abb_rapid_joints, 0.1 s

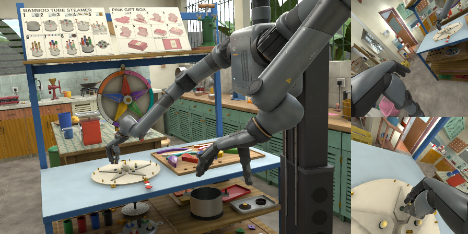R joints 45 52 -83 53 38 -33 89, 652 -481 888, -1 0 -100, 79 -61 -1, 3, tips 16 36 124, 24 55 125, 6 56 125, -14 43 56. L joints 49 135 -97 134 -160 -17 -123, 301 368 1083, 18 -10 -98, -86 47 -20, 96, tips 17 13 122, 29 -106 123, 6 -107 125, -18 -107 121. Torso joints 852. Base. Camera 504 1133 1381, -11 -98 -18, -99 12 -7
T_ROB_R: MoveAbsJ [45.0,52.3,-83.4,53.2,38.4,-32.7,88.6], vmax, fine, tool0;
T_ROB_R: g_MoveTo 3.2;
T_ROB_R: Set_thumb [15.9,36.1,123.9];
T_ROB_R: Set_index [24.2,55.3,125.1];
T_ROB_R: Set_middle [5.6,56.3,124.9];
T_ROB_R: Set_ring [-13.5,42.5,56.2];
T_ROB_L: MoveAbsJ [48.5,134.6,-97.2,134.3,-159.5,-17.3,-123.0], vmax, fine, tool0;
T_ROB_L: g_MoveTo 96.0;
T_ROB_L: Set_thumb [16.9,12.6,122.0];
T_ROB_L: Set_index [29.1,-106.0,123.5];
T_ROB_L: Set_middle [5.6,-106.9,124.6];
T_ROB_L: Set_ring [-18.0,-107.0,121.0];
Set_torso [852.0];
Set_base [0.0,0.0,0.0];

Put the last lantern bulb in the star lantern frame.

T_ROB_R: MoveAbsJ [44.5,49.1,-83.6,48.2,38.9,-31.0,87.9], vmax, fine, tool0;
T_ROB_R: g_MoveTo 0.0;
T_ROB_R: Set_thumb [18.0,50.0,119.4];
T_ROB_R: Set_index [23.2,46.3,121.6];
T_ROB_R: Set_middle [5.6,51.2,122.6];
T_ROB_R: Set_ring [-13.4,42.6,56.1];
T_ROB_L: MoveAbsJ [48.5,134.6,-97.2,134.3,-159.5,-17.4,-123.0], vmax, fine, tool0;
